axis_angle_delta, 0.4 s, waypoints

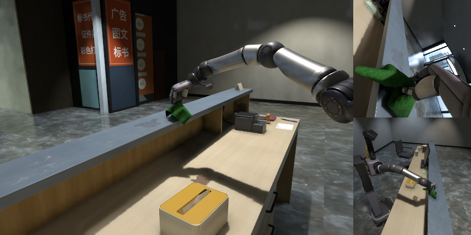R 415 -674 287, 23 -21 -95, 97 9 21, 3, tips 14 28 105, 18 43 106, 1 43 106, -11 39 102. Camera 656 336 481, -23 -94 -24, -97 24 -1

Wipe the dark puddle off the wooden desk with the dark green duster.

position: -8.8 6.3 2.0; rotation: 0.51 0.80 0.31 1.1; gripper: 0.0; thumb: 0.2 3.3 -1.6; index: -0.3 -2.2 -1.1; middle: 0.3 -1.1 -0.6; ring: 0.0 -0.1 0.0
